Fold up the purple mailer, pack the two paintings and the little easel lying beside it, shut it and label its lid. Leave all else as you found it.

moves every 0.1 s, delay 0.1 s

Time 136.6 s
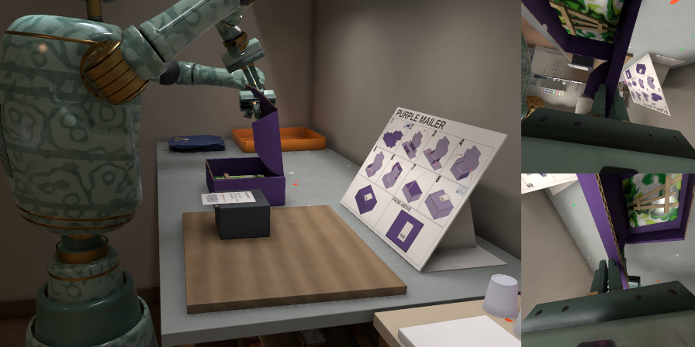C515 R500531590541588524411544490004e493468507 L505554597519548414598499521010e423521652

R492520500500500498500
R495512499 L502497500499498501494
L501497500499498501494
L501497500499499501494
hold
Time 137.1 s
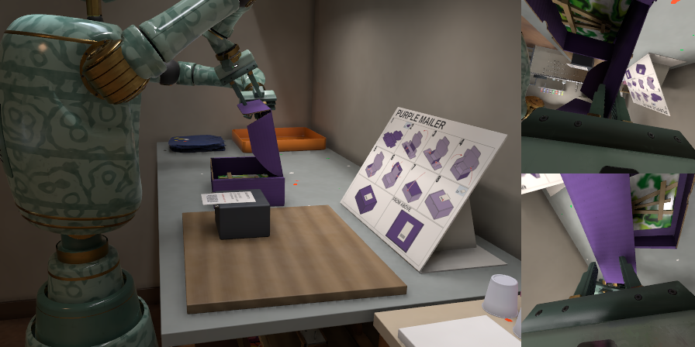C515 R498538590544587524412547490039e492469510 L505555597519547414598499521013e423521652

L500497500
hold
hold
hold
L502498501500500501500
L503498502501501501510
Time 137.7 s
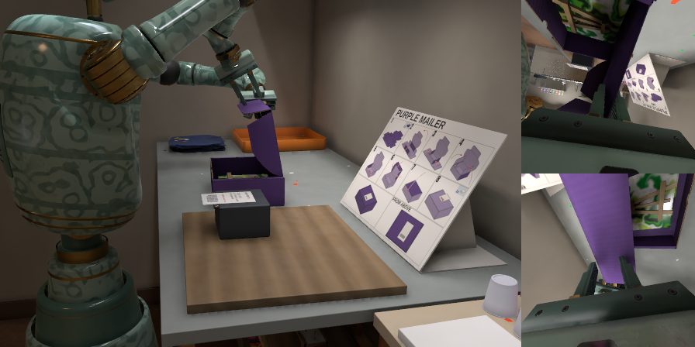C515 R497538590543587524412547490039e492469510 L506555597519547414598499521013e423521652

L505499505503502501504
L505499510505503502535
L502499524509502502500
L499497537512501502532
L499494543511499501500
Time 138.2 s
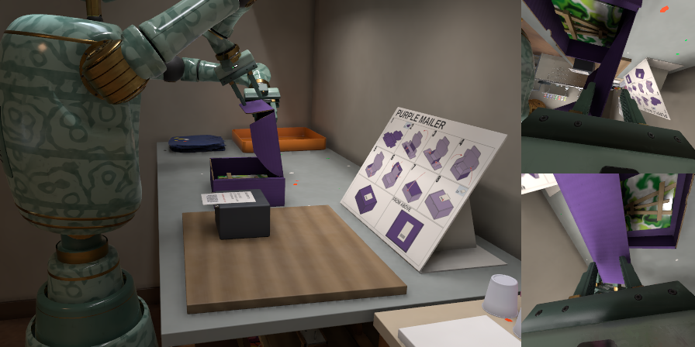C515 R497538590543587524412546490040e492469510 L507554603514555417599500516048e427517649

L503495541508497499491
L510504533505494496500
L517516522503492494461
L518530511504494495500
L516540502505496497483
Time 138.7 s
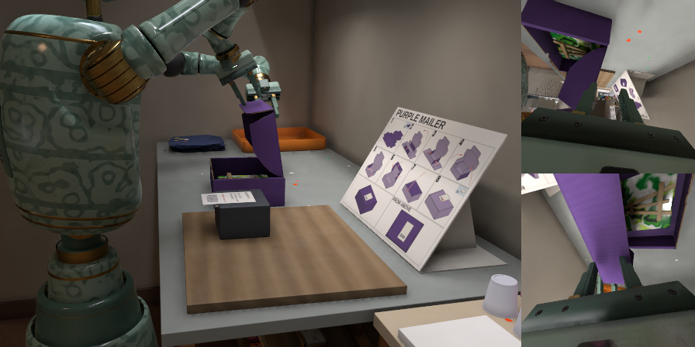C515 R497538590543587524412546490040e493469510 L511556622523564427597493524025e428514648

L512549494506499500500
R500502500 L509554488507501502500
R497508500501502498500 L507553480507501502500
R492516500501504497513 L504547475506501502494
R483524500501504496500 L501533475e505511491
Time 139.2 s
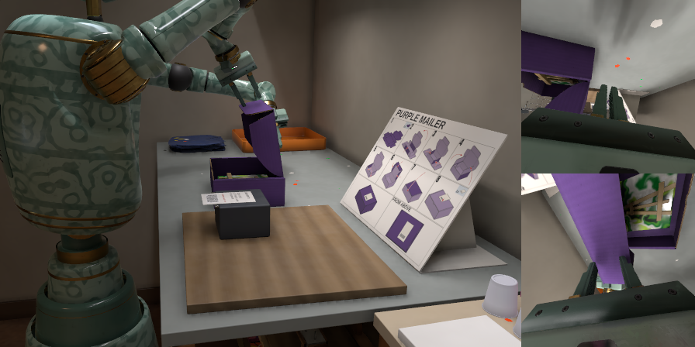C515 R497539589544587524412547491040e492469511 L517582618524571434597491525006e435526639

R476530499501504495516 L498520478
R474534497501502495500 L492510485
R477540497500501496497 L488505492
R485545498 L490504495
R491547503500499501494
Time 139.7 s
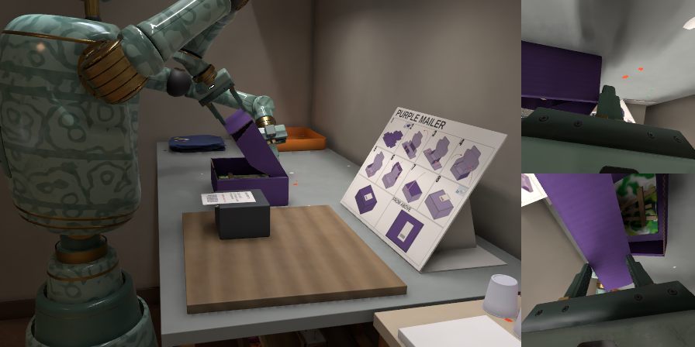C515 R483551587555581522418557498061e486471523 L516591609524574437596490525000e434529640

R504498503500500500500 L502502501500500500500
R510485507501498501505
hold
R503495501
hold
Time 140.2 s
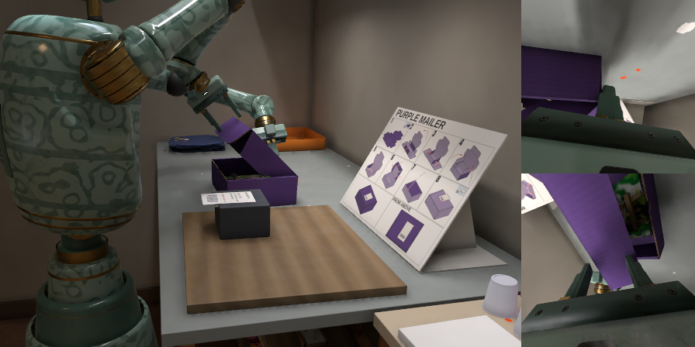C515 R481554586558579520419559500060e484471526 L516591611525574438596489525000e433529641

hold
R502501501501492502508
R503503502501486503500
R504507500501490502500 L499503498500500501500
R504510500
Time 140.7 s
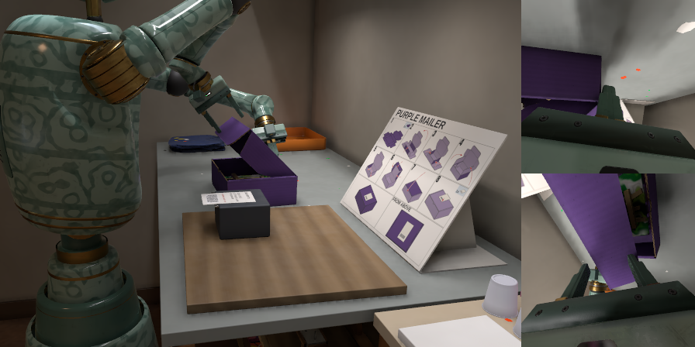C515 R482555587552581527418556491068e488472522 L516591611525574438596489525000e433529641

R503515500500499500500
R503519500500499500496
R501522500
R500523499500500499491
R499523499
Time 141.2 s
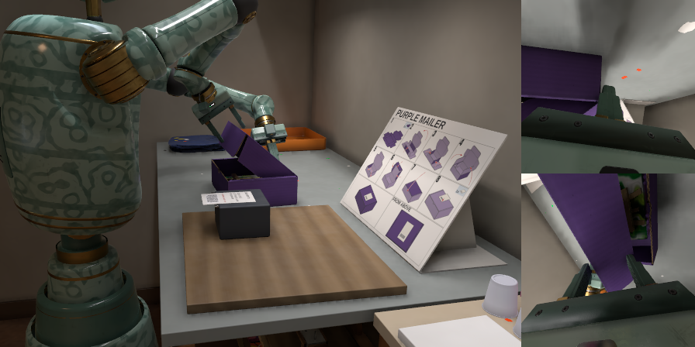C515 R483563587550581530417555488064e491477523 L516591610524574437596490525000e433529641

R497522499499500500495
R497522499
R497521499500500500497
R498518499
R498513499500500501500
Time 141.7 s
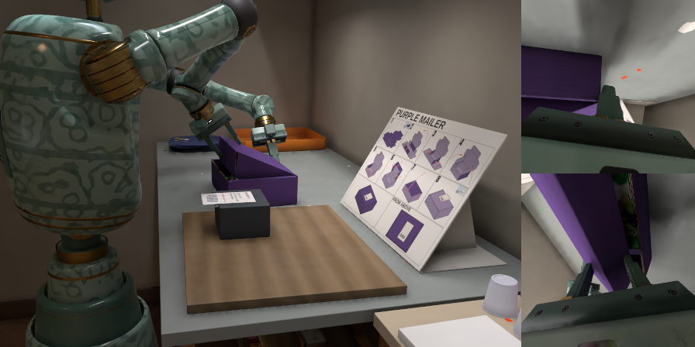C515 R481575587550581529418555487055e491485528 L516591610524574437596490525000e433529641

R497507499498500506500
R495503499496498513511
R492505498495497521500
R489510497494496525521
R490513497495496522500
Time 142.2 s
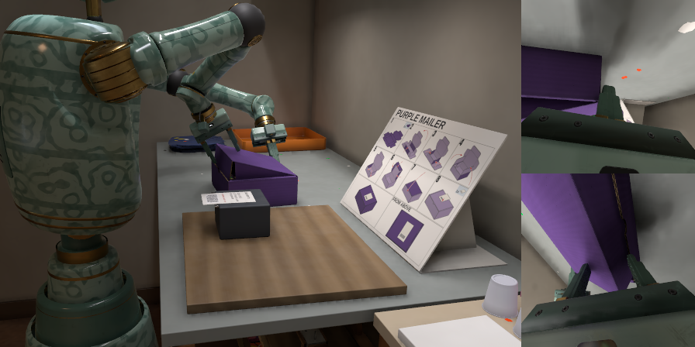C515 R478579586534590526410539483067e496489524 L516591610524574437596490525000e433529641

R493514498497497515500
R496513499498499508500
R499511500
R499510500
R500509500
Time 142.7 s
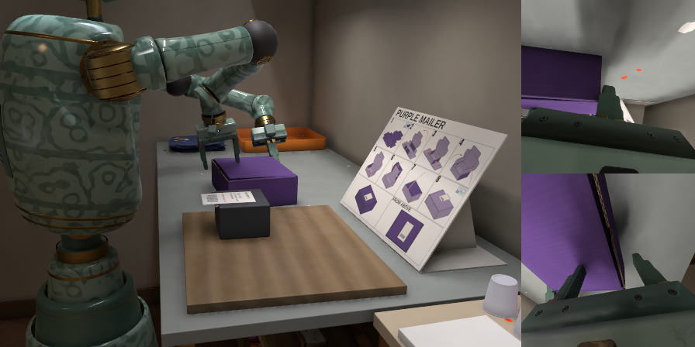C515 R475585585511597521404516477084e502498519 L516591610524574437596490525000e433528641

R501507500
hold
hold
R502496500 L499495506
R502486500 L498486514
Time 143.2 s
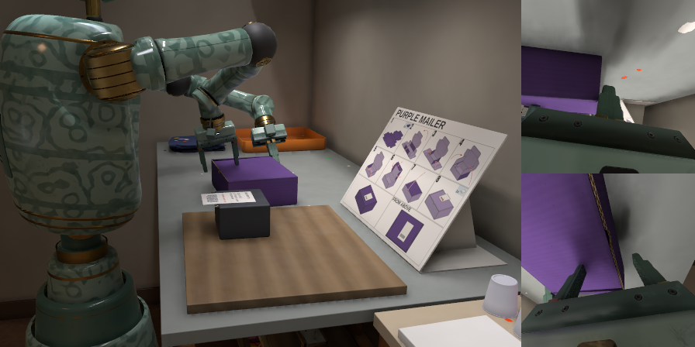C515 R474587585512597522404517477084e502499519 L516591610524574437596490525000e433529641

R500470501 L495470521
R498461500 L491461521
R499466499500500500500e497476493 L490464516
R500476499 L491474508
R500488500 L495486503
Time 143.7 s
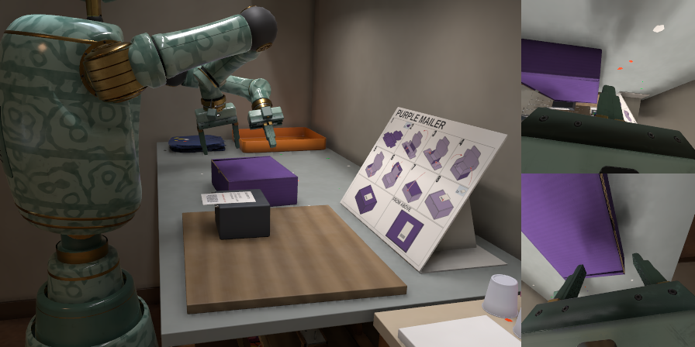C515 R475572585511597521404516477084e501490515 L513577620524574438596490525000e429520647

hold
hold
R500499500
hold
hold
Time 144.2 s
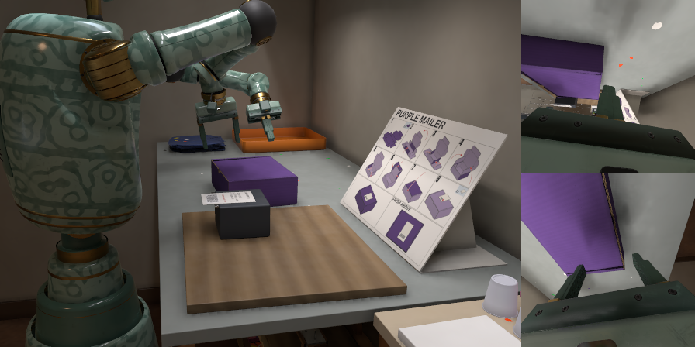C515 R475569585511597521404516477084e501488515 L512573621524574438596490525000e427518648

hold
R500500499 L500499499
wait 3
B498501496
B494505487
B488510475
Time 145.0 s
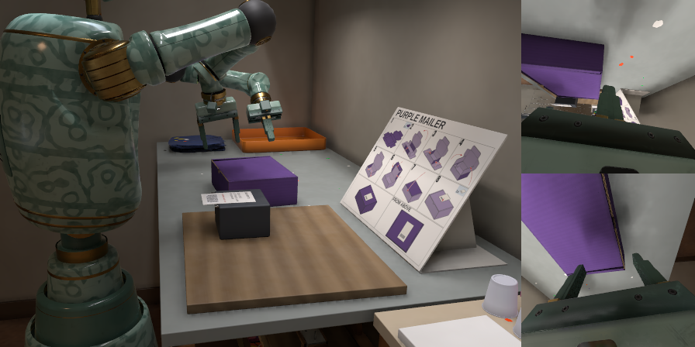C515 R475570584511597521404516478084e500488514 L512573619523574437597490524000e428518648

B481515462
B476519450
B471523440
B468527433
B466529428
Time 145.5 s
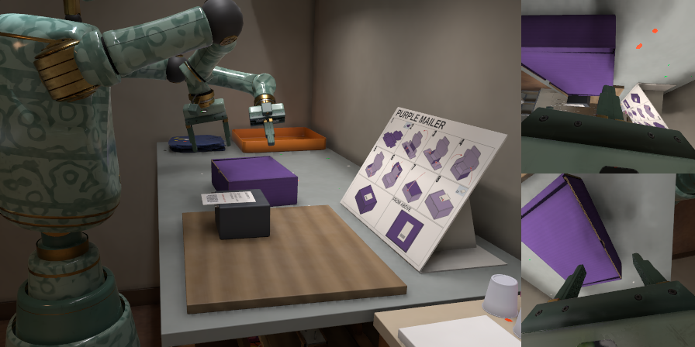C515 R469569573514597519401516493084e483488500 L511573602513574434599490509000e432518643

B465530426
B465529427
B467528430
B469526436
B473522445
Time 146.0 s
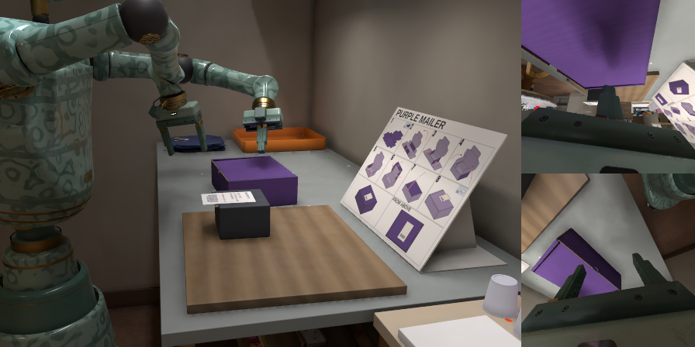C515 R453569555519597514404516522084e449488482 L502573571494574433597490479000e439518634

B478518455
B484513466
B490507480
hold
hold
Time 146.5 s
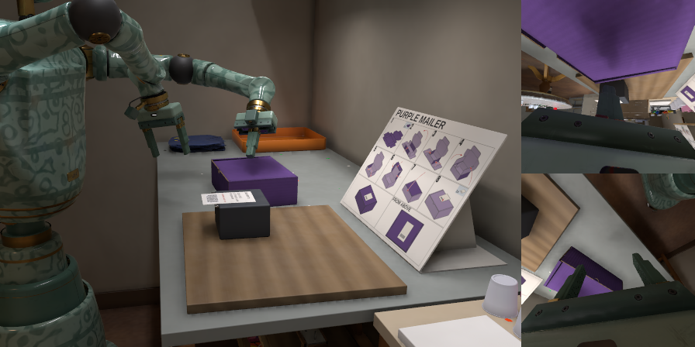C515 R445569549521597512408516535084e427488477 L495573558485574435594490467000e441518628

hold
hold
hold
hold
hold
R510494493500498496500 L502498507501496501500
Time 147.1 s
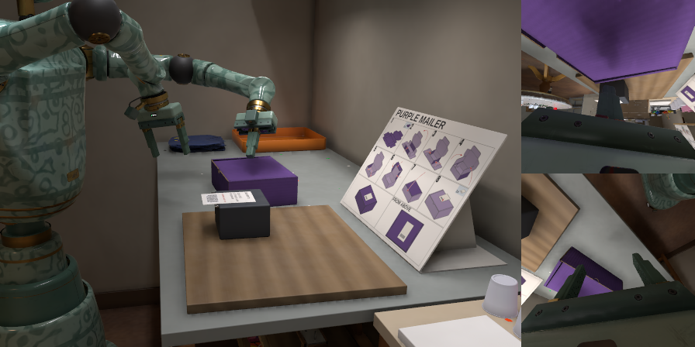C515 R445569549521597512407516535084e427488477 L496573558485574435594490467000e441518628

R522487484501496492497 L506495516502491501510
R534481475501494489500 L510492526502485502506
R543477469501492485494 L512491534503481503500
R542478463501490481500 L514491538504480503507
R534482458501489478493 L515491538504479503509
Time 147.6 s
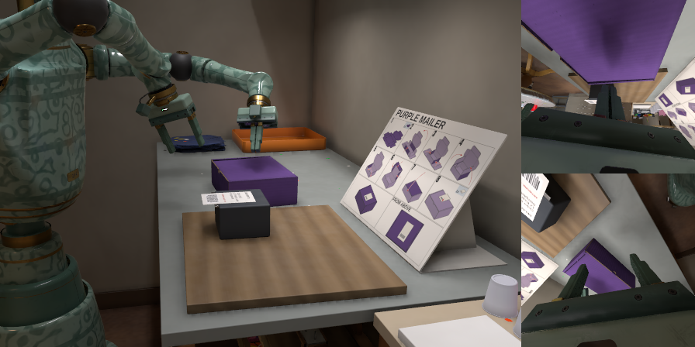C515 R460562539535592516409531527075e424484466 L500570569496576436599494487002e438515637

R525487453502487474500 L514491538504479503500
R518490451502485472491 L513490537504480503507
R514491451502485472500 L510492529503484503500
R511492455503485473490e455553437 L507494520502489502500
R507495464503488477500e455573447 L504497511501494501500
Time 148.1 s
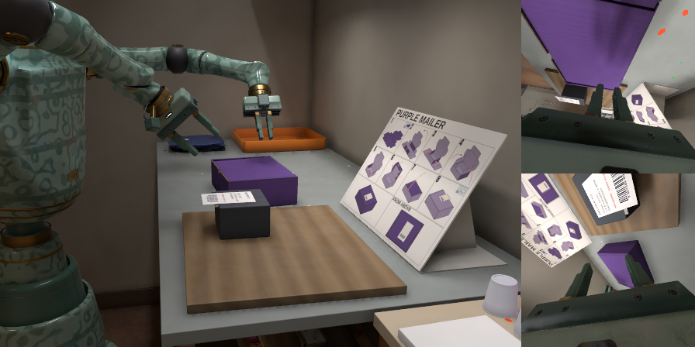C515 R474555514568565532429570507059e408490436 L507566589514581443597500523018e433510648

R504497470502492482500e456574463
R503498472501493484500e458559476
R500499474501493485491e460545484
R492503478502494487500e461538489
R486507481502495488500e460534492
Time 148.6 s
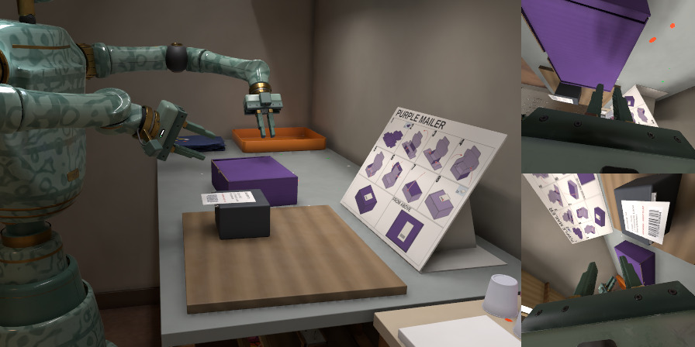C515 R476553497579539547457590498040e385523417 L508565591516582445596501528018e433509648

R483509482502494488500e461529495
R482509482502494489489e462523497
R481510482502495489500
R481510484501496490500
R488507491501498494500
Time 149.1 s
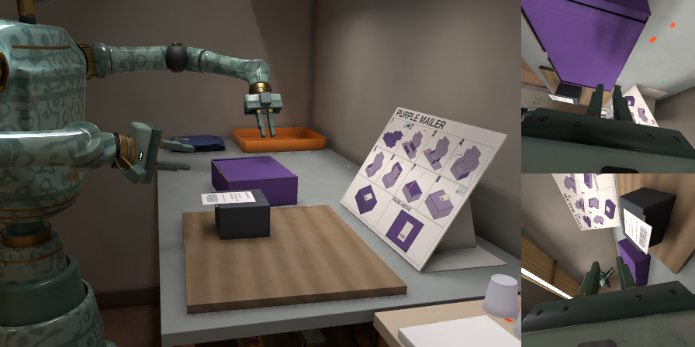C515 R466558487580520557478597496029e365536414 L508565591516582445596501528018e433509648

hold
R500500500501500500500
hold
hold
hold
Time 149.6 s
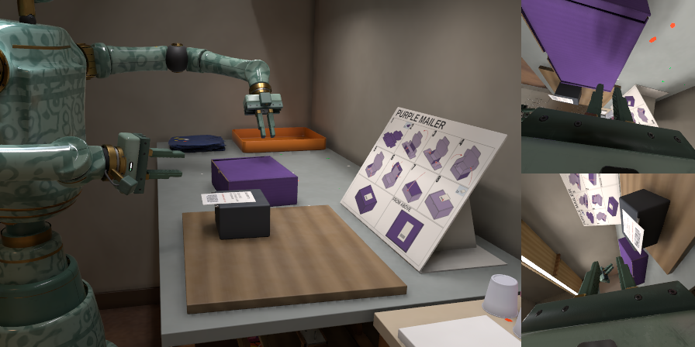C515 R463559485580516559483598496029e360538414 L508565591516582445596501528018e433509648

hold
R501500501
hold
hold
R500502501
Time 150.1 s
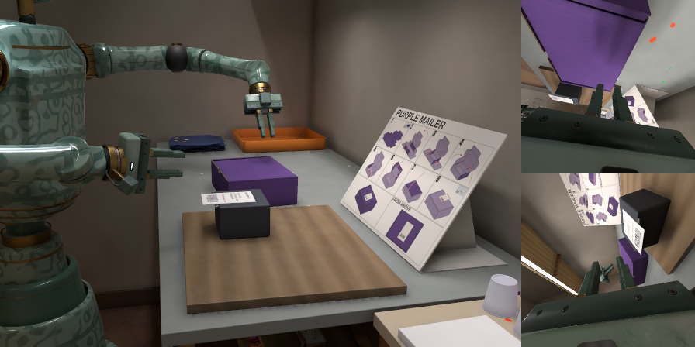C515 R464560485580516558483598497029e360538414 L508565591516582445596501528018e433509648

R502512503
R505524505
R510538508500501500500
R513546510
R517537513
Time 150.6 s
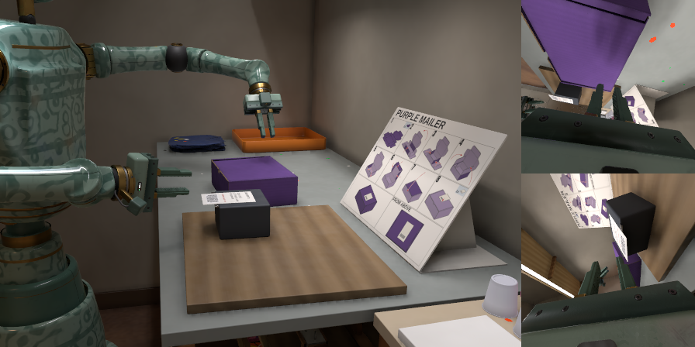C515 R467573488580516558483598497029e362547418 L508565591516582445596500528018e433509648

R519523514
R516510512
R512503509500501500470
R506500505
hold
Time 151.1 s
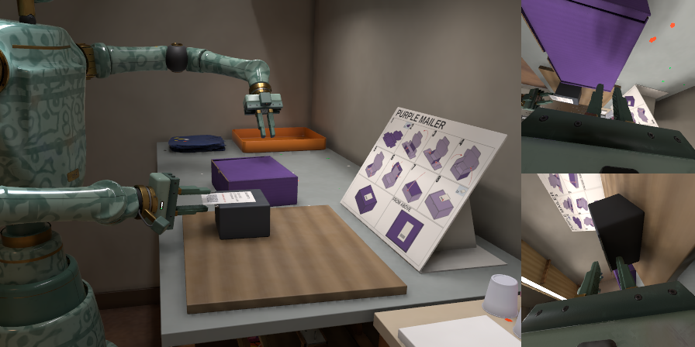C515 R475582494580515557483599497015e370557426 L508565591516582445596500528018e433509648

hold
hold
hold
hold
R499498499
R499491499
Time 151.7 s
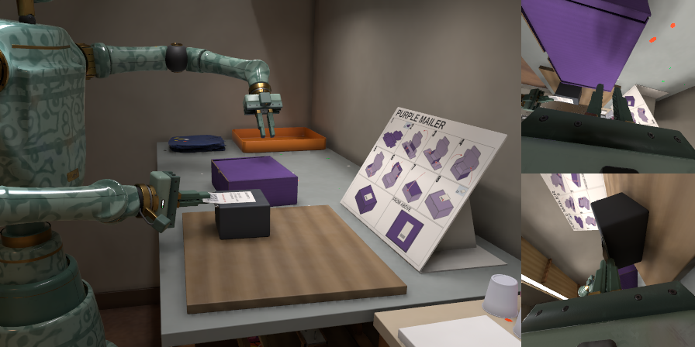C515 R476581494581514557485599497000e371558427 L508565591516582445596500528018e433509648

R500480499e500493495
R499473499e499493495
R498468500e499492494
R499470500
R500477500
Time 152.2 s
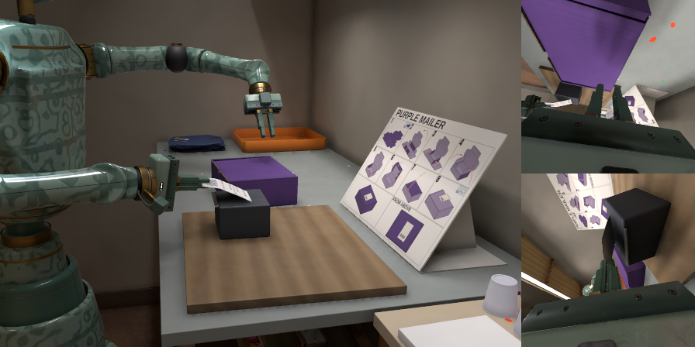C515 R475572494580516557483599497000e370554424 L508565591516582445596500528018e433509648

R500484500
R500491500
hold
hold
hold
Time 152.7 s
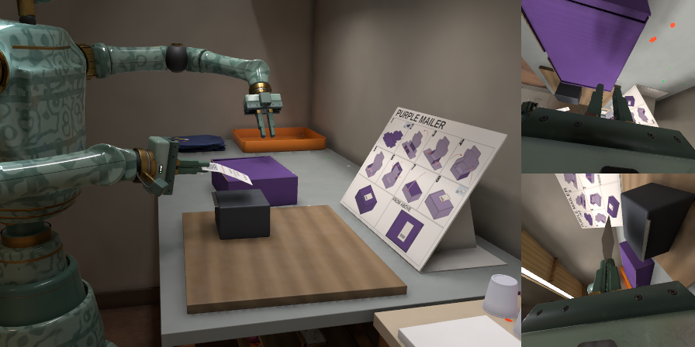C515 R476563494580516557483598497000e371552422 L508565591516582445596500528018e433509649

R503498513500499502500
R507497528499499504500
R511496543498499507500
R513495554498498509500
R514494559497497509500
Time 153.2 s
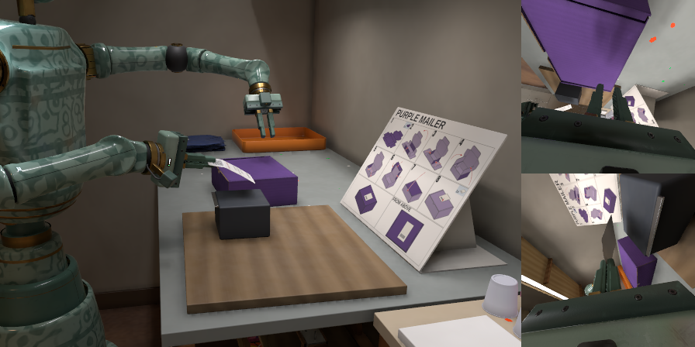C515 R478563502579520558479598496000e378558429 L508565591516582445596500528018e433509649

R514494559497498510500
R514494560497498510500
R514494560497498510500
R514494560498498510500
R514494560498498510500
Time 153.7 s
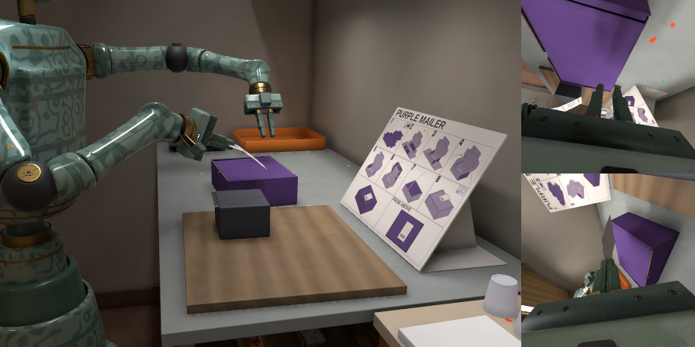C515 R487560537570538560460591490000e404561452 L508565591516582445596500528018e433509648

R514494559497497510500
R513495557497497509500
R510496546498499507500
R507496532499499505500
R504497516
